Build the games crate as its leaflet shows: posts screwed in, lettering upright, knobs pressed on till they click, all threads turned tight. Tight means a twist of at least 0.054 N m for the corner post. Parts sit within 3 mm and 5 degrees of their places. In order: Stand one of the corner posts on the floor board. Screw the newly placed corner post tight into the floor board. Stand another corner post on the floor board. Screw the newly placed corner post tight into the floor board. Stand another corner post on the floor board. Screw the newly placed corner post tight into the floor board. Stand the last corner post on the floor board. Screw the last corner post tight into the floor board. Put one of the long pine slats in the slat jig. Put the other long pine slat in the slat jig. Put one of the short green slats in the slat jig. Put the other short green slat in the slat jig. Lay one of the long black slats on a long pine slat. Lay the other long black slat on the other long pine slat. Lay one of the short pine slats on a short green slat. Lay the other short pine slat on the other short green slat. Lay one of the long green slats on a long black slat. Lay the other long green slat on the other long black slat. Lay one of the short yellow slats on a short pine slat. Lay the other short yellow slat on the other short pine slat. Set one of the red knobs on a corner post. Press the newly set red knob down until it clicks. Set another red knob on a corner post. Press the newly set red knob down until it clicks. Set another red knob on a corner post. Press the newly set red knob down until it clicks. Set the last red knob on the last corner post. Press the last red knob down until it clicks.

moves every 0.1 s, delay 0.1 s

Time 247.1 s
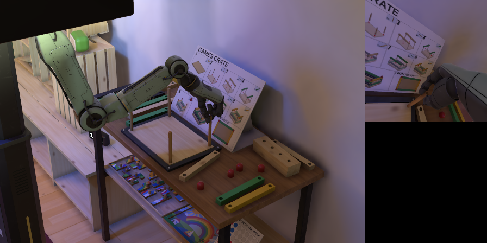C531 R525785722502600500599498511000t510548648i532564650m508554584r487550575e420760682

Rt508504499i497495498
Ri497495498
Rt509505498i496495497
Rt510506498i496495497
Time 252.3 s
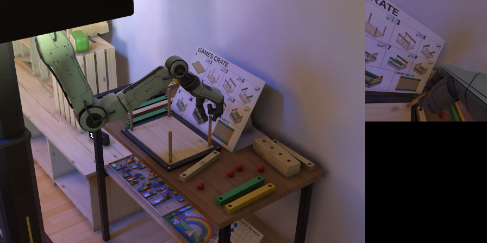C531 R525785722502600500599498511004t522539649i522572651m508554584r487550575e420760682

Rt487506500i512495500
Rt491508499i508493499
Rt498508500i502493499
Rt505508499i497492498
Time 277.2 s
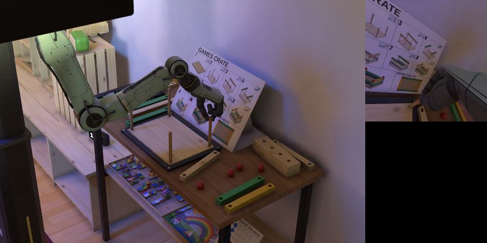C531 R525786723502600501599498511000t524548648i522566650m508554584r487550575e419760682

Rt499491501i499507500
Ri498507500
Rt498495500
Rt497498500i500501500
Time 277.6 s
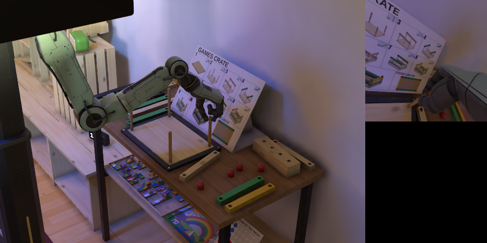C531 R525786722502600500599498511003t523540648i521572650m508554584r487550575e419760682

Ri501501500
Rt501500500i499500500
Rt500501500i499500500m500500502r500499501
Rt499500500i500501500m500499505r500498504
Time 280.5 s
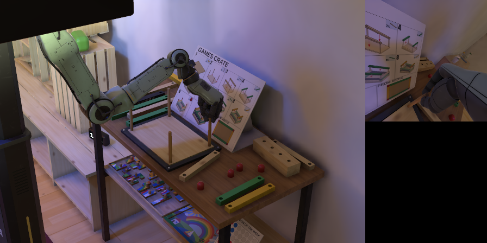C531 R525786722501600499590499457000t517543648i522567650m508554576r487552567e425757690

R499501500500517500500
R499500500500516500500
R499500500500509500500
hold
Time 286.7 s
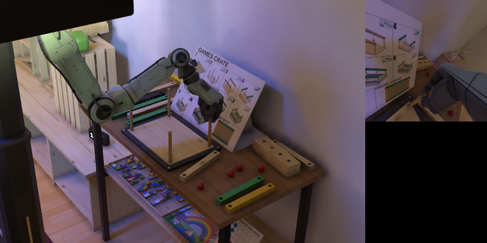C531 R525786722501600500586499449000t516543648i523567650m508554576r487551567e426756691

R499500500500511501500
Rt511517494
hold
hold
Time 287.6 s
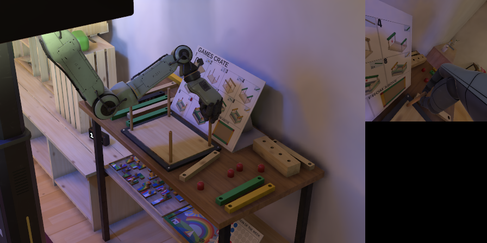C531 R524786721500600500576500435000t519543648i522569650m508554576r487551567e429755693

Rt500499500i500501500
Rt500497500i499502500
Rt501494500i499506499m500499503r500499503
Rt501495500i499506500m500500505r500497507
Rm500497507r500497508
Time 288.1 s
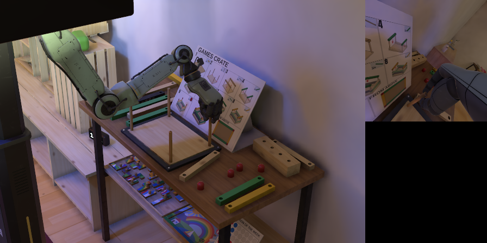C531 R525786722500600500576500435005t518539648i521572650m508553576r487551568e429755694

Rt501500501m500499508r500499507
Rm500501505r500500505
Rm500502504
Rm500500503r500500502
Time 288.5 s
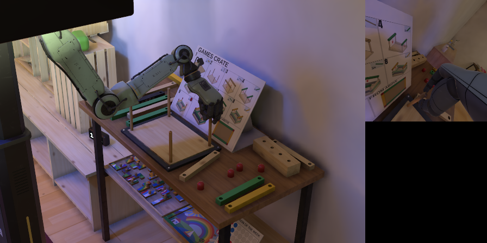C531 R525786722500600500576500435009t519536649i521577650m508552585r487548578e429755694

Rm499500503
R500499500t500498500i500501500
R500490500t500495500i500504500
R500480503t500496500m500500501
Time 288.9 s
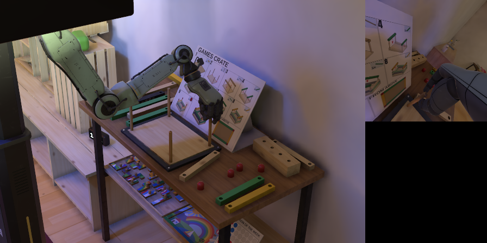C531 R525786722500600500576500435009t519536649i521577650m508552589r487548579e429755694

R498476517
R495478533
R489485545
R482493549
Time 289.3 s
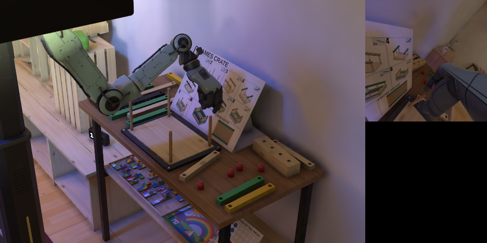C531 R524776729501600500576500435015t519532649i521580650m508552590r487548579e432752699

R478499550
R476502549
R475505547
R475507547
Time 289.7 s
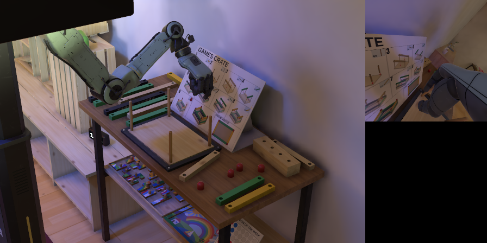C531 R515774751501600500576499435015t519532649i521580650m508552590r487548579e431748710

R473510546502501500500
R471513545503503499500
R471515543503505498500
R470517541503506497500
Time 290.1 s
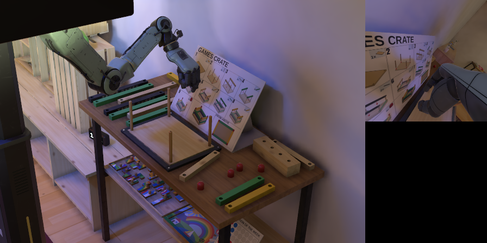C531 R503778771502600501575500434015t519532649i521580650m508552590r487548579e428744720

R469521539504506497500
R468524537504506497500
R468528533504507497500
R468532529504507497500
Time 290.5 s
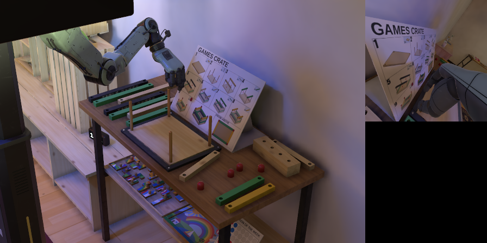C531 R489787789507600505568499427015t519532649i521580650m508552590r487548579e423740729

R469536522504506497500
R471536514503505498500
R478530507502504498500
R486521502502502499500
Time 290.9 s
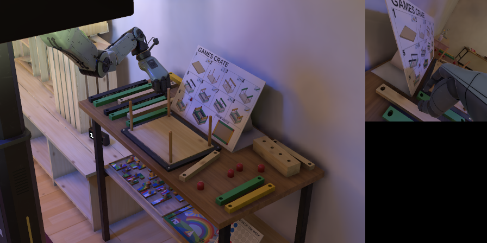C531 R476802799513599509560499420015t519532649i521580650m508552590r487548579e417736736

R494512500
hold
hold
R501504500497500498500
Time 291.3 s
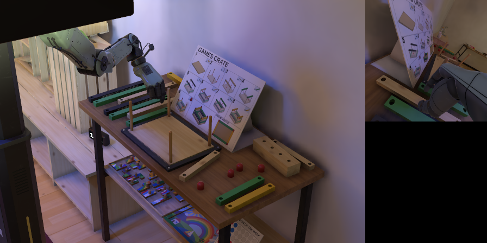C531 R472807800514598510559500419015t519532649i521580650m508552590r487548579e415736737

R502506501494501495500
R502507502493501495500
R502508501493500496500
R501508501496499497500
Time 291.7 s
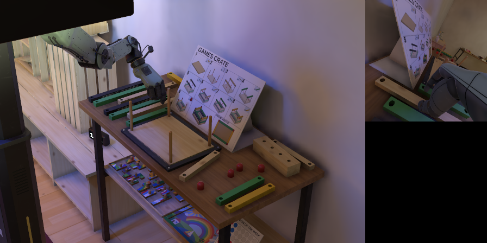C531 R473809800519598503558491419015t519532649i521580650m508552590r487548579e416730743

R500508501
R500506500
hold
hold
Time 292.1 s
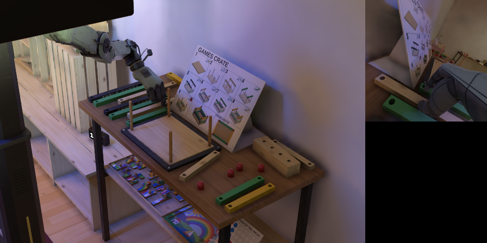C531 R473812800522598500558486420015t519532649i521580650m508552590r487548579e417724748

hold
hold
R500503501
R500504501
Rt500499499
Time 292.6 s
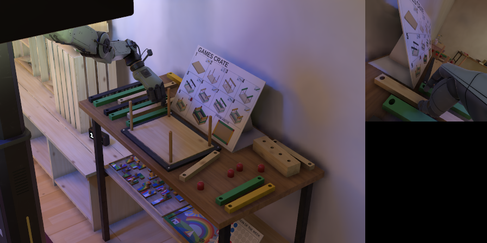C531 R473812800522598500558487420014t519533649i521580650m508552590r487548579e417724748

R501503501
hold
hold
R499502503t500499501
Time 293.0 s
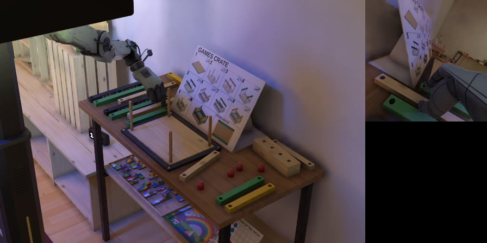C531 R473812800522598500558487420015t520532648i521580650m508552590r487548579e417723749

R497502504e503475519
R497501506e502481513
R498500507501500501500e499502499
R500500505502501502500
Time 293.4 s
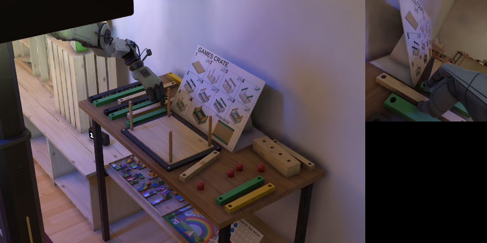C531 R472812801522598500558487420015t520532649i521580650m508552590r487548579e417717753

R501498502503501502500
R501498499504500503500
R500499499504499503500
R500498500503500502500
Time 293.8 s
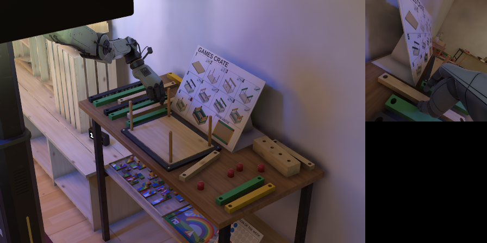C531 R472811802519598504558492419015t520532649i521580650m508552590r487548579e416727746

R501497500504500502500
R501497500504500503500
hold
R501500500
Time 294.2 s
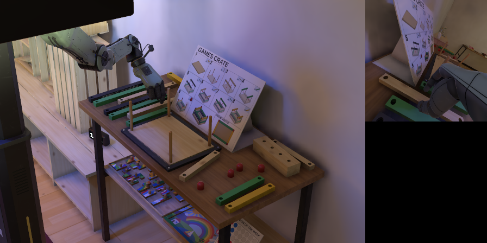C531 R472809802515598509558499419015t520532649i521580650m508552590r487548579e416733740

hold
hold
hold
hold
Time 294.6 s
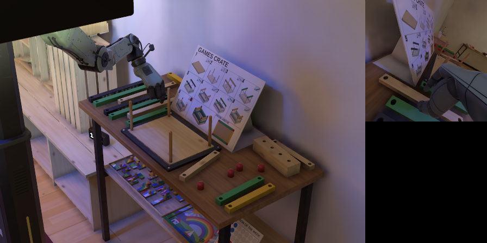C531 R472809802514599510558500419015t520532649i521580650m508552590r487548579e416734740

hold
R500500500
hold
hold
R500502500
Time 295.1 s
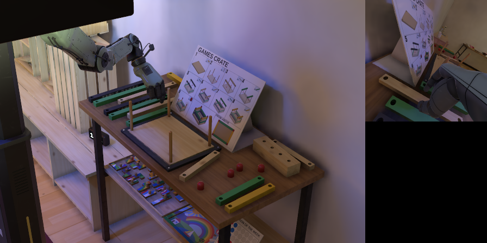C531 R472809802514599510558500419015t520532649i521580650m508552590r487548579e416734739

R500507498501500500500
R500511497
R500512498
R501510500
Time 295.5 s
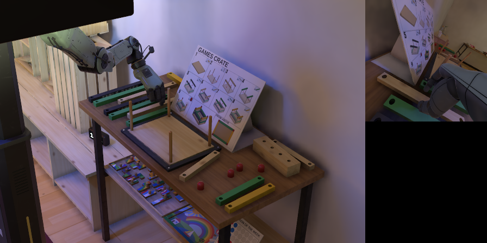C531 R472811801514598511558500419015t520532649i521580650m508552590r487548579e416735739

R501509499
R501508499
R501509499
R501509500
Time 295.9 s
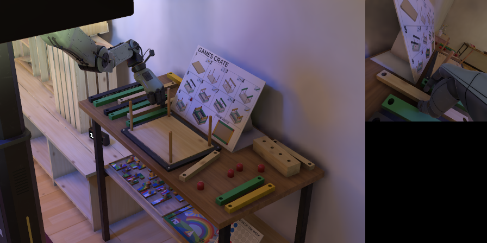C531 R472815800514598511558500419015t520532649i521580650m508552590r487548579e416734739

R500507500
Rt499500500i499500500
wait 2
Rt500504500i500498500
Rt500505500i500496500
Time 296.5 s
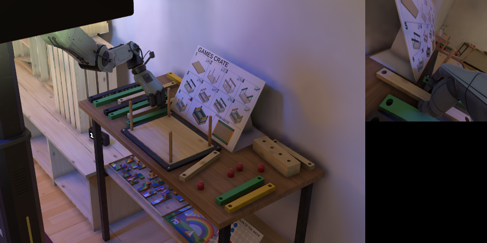C531 R472817800514598510558500419015t519532649i520580650m508552590r487548579e417733740

Rt500502500
Rt500498500i500496500
Rt501505499i501496499
Rt502515496i502488496m500500497r500500497
Rt502523493i503481493m500500496r500500496
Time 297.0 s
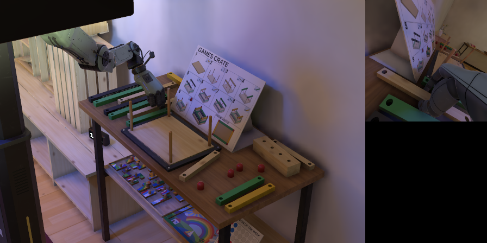C531 R472817800514598511558500419011t519534649i521576650m508552590r487548579e417733740

Rt502522493i503479493
Rm500500496r500500497
Rm500500496r500500497
Rm500500496r500500497
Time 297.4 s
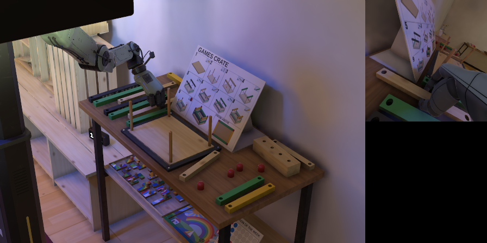C531 R472817800514598511558500419008t519536648i521575650m508553585r487549575e417733740

Rm500500496r500501497
Rm500500496r500501497
R500495501
R500485501m500500497r500501497
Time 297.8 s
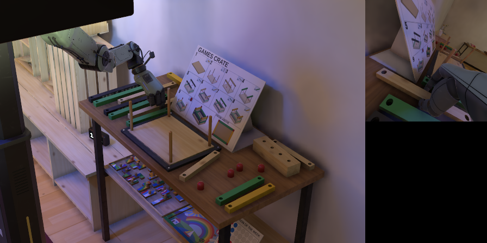C531 R472817800514598511558500419008t519536648i521575650m508553580r487549571e417733740

R500478500500497500500
R501475499500492500500m500501498r500501498
R502473498500488500500
R502471497500486500500
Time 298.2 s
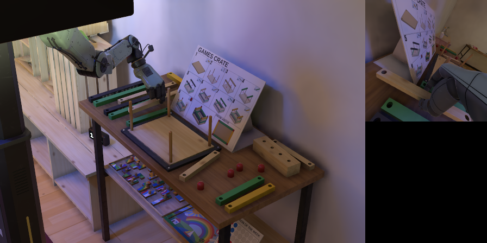C531 R472807800514598512563501422008t519537648i521575650m508553577r487550568e415738735

R503469496499485500500
R504467495499483500500
R505466493500482500500
R507467490500482499500
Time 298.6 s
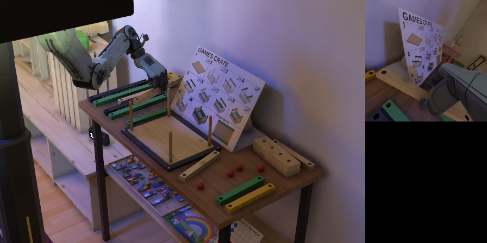C531 R473793799510599514579501439009t519537648i521575650m508554576r487551568e412746725

R510469488500482499500
R512471487500482500500
R513473484500482500500
R515476482500482500500
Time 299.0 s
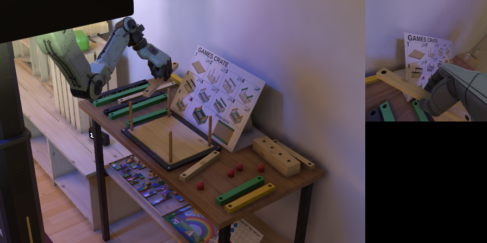C531 R477779794506598517593501463009t519537648i521575650m508554576r487551568e412751717

R516479479500482500500
R518483476500482499500
R520487475500482499500
R520492474500482500500
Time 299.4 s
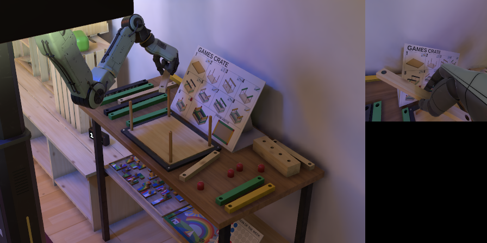C531 R484769785502598518600500490009t519537648i521575650m508554576r487551568e414754708

R521496473500482500500
R522500472500482500500
R522502472500482500500
R522505471500482500500
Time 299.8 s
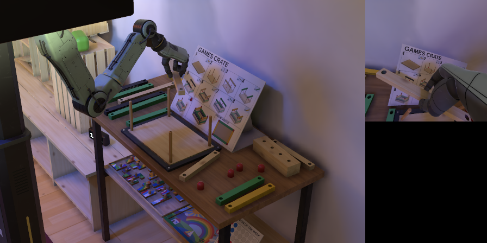C531 R493766773496598517598500518009t519537648i521575650m508554576r487551568e418757698

R523508471500482500500
R522511472500483500500
R521513473500484499500
R518513476500486499500
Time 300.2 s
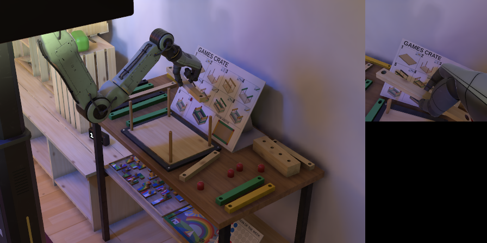C531 R503769760492598515589501545009t519537648i521575650m508554576r487551568e422758691

R514511482500490500500
R508507490500494500500
R503504496
hold
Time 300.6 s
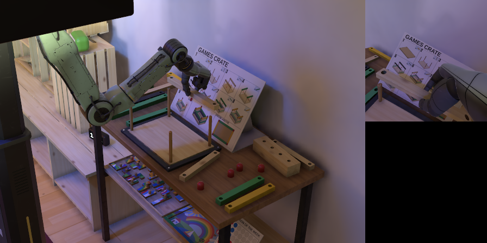C531 R509773752490598514581500559009t519537648i521575650m508554576r487551568e425757687

hold
hold
R495505497501501500500
R490509494501502500500
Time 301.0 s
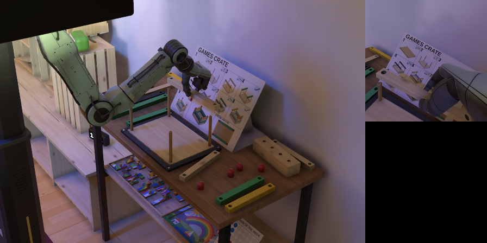C531 R509774752490599514581500559009t519537648i521575650m508554576r487551568e424757687

R491512494501502500500
R494513496
R497512498500501500500
R500510500
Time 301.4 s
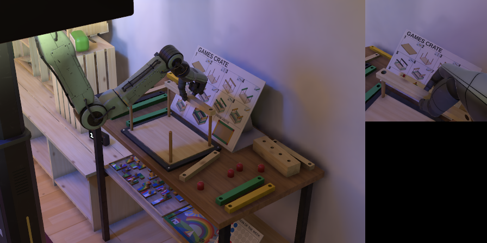C531 R505778750490598515582499557009t519537648i521575650m508554576r487551568e419759684

R500507500
hold
hold
R500500500
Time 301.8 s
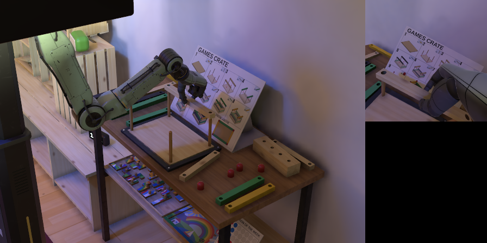C531 R505781750490598515582499557009t519537648i521575650m508554576r487551568e418760683

hold
hold
R500510500
R501520500
R500530500501500500500
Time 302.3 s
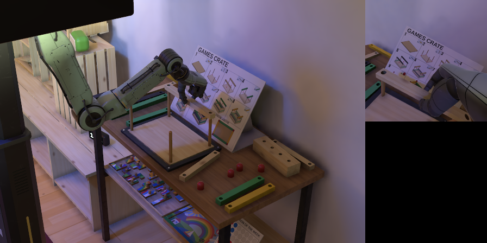C531 R505782750490598515582499557009t519537648i521575650m508554576r487551568e417760683

R500537500
R500542500
R500542500500500499500
R500538500
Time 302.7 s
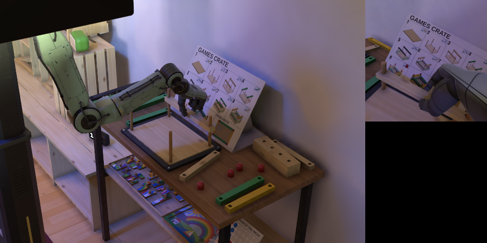C531 R505797750490598516582499557009t519537648i521575650m508554576r487551568e414761681

R500533500
R500525500
R500516500
R500507500t504521493r500501500
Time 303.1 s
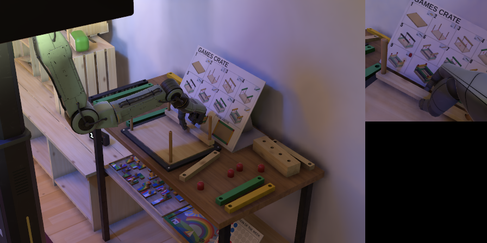C531 R505811750490598516582499557009t519537648i521575650m508554576r487551568e412761680

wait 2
R501501500t502511497i502489497
Rt499500500i500499500r500499500
Rt500499500i500501500
R500501500
Rt500500499i500501500
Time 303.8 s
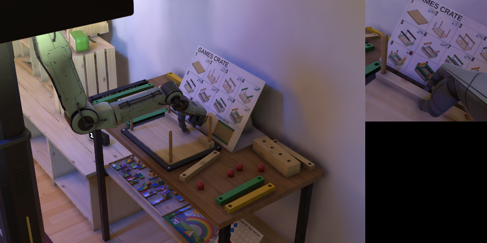C531 R505813750491598516582498557012t519534648i521577650m508554576r487551568e412762680

hold
Rt500497500i499503500
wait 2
Ri500501500m500498504r500499505
Ri500501500m500497506r500499506
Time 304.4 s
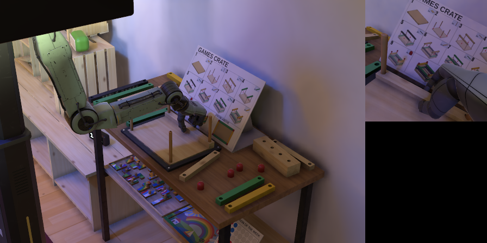C531 R505813750491598516582498557016t519532648i520580650m508554576r487551568e412762680

Rt501499500i500501500m500499508r500499507
Ri500501500r500499506
Rm500500503r500499505
Rm500500503r500499504
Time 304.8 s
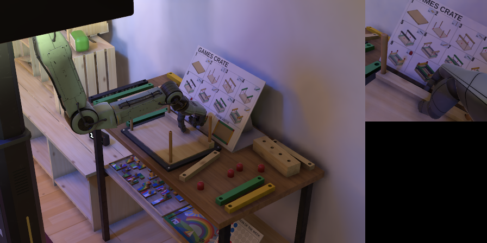C531 R505813750491598516582498557017t520531648i520582650m508552584r487549576e412762680

R500495500t500499501m500501505
R500484500t500505500i500494499m500501503r500501500
R500471501499496500500t500500501i500499500m500501502r500500501
R499458503498490499500t500504499i500497499r499500500
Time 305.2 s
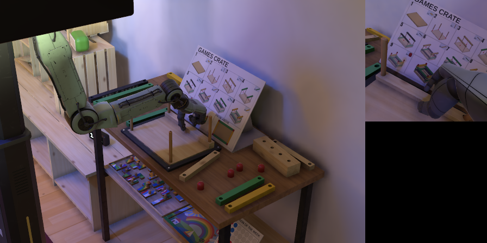C531 R505810750491598516582498557016t520531649i520581650m508552589r487548579e412762680

R496451507497485498500t500499500i500501500r500500501
R493450513497482498500
R490453520497481498500i500501501
R486459527497481498500
